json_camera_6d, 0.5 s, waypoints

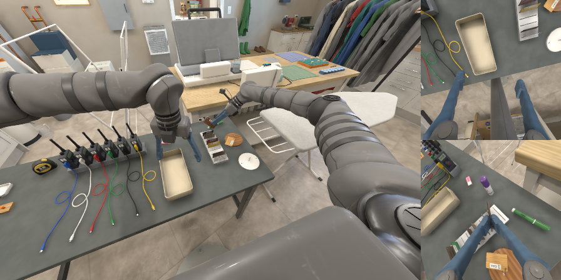R 21 -101 811, -66 53 54, 22 -55 80, 0. L -109 57 493, 0 69 72, 100 4 -4, 124. Camera 628, 0 -69 -72
{"right": {"position": [0.021, -0.101, 0.811], "rotation": [-0.722, -0.648, -0.245, 0.222, -0.552, 0.804], "gripper": 0.000}, "left": {"position": [-0.109, 0.057, 0.493], "rotation": [0.060, -0.721, 0.691, 0.998, 0.042, -0.043], "gripper": 0.124}}

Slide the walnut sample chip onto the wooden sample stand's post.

{"right": {"position": [0.036, -0.096, 0.802], "rotation": [-0.409, -0.906, -0.111, 0.433, -0.300, 0.850], "gripper": 0.000}, "left": {"position": [-0.109, 0.057, 0.493], "rotation": [0.060, -0.720, 0.691, 0.998, 0.043, -0.042], "gripper": 0.124}}
